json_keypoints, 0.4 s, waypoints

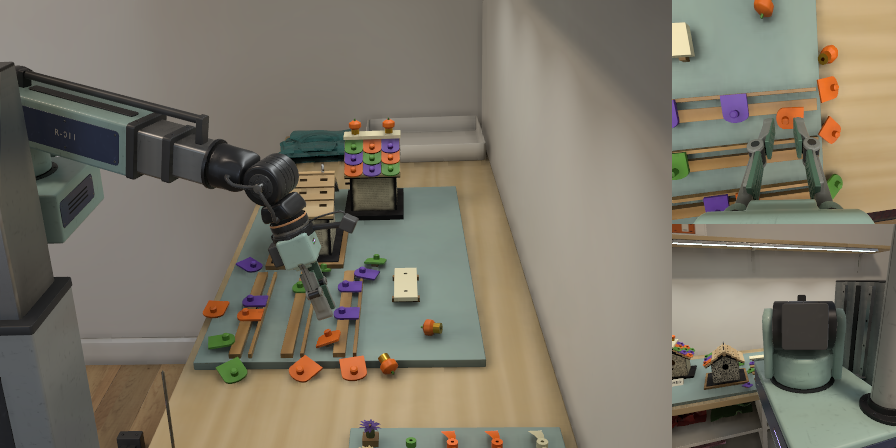R -152 -580 78, -9 -32 -94, -100 5 8, 24. Base. Camera -1458 -717 730, 93 8 -36, 6 -100 -5
{"arm": {"points": [-141.2, -541.1, 190.8, -130.4, -581.1, 76.1, -174.2, -578.8, 79.6]}, "base": [0.0, 0.0, 0.000]}

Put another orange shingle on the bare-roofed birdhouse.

{"arm": {"points": [-143.5, -534.6, 166.9, -133.6, -577.1, 52.9, -177.4, -575.0, 56.9]}, "base": [-0.2, 0.1, 0.000]}
